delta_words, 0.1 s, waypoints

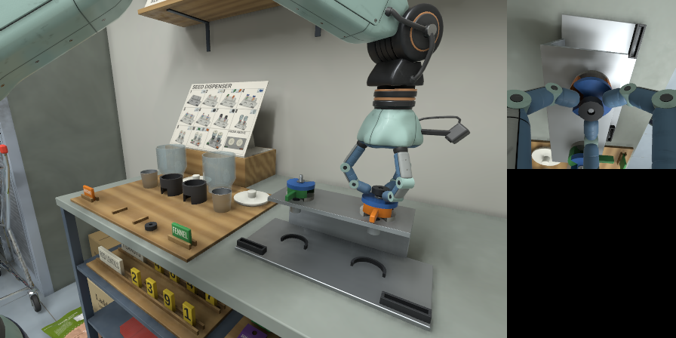R 222 163 420, 0 100 1, -86 1 -52, 30, tips 0 -24 132, 20 11 132, -20 11 132. Base. Camera 311, 0 26 96, 100 0 0

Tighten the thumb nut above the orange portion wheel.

R near 1 ccw 24 open 3t500500500i501501501m499501501 B500500500
